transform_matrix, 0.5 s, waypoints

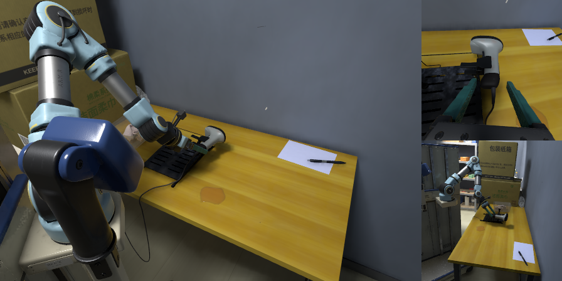R 481 -475 110, 36 -61 -70, -85 -52 1, 66. Camera -304 -325 695, 79 -21 -57, -27 -96 -3
matrix: 0.372 -0.855 0.362 0.481 -0.595 -0.519 -0.614 -0.475 0.712 0.012 -0.702 0.110; gripper: 0.066

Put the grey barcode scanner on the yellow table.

matrix: 0.370 -0.854 0.366 0.488 -0.591 -0.520 -0.616 -0.486 0.716 0.012 -0.698 0.093
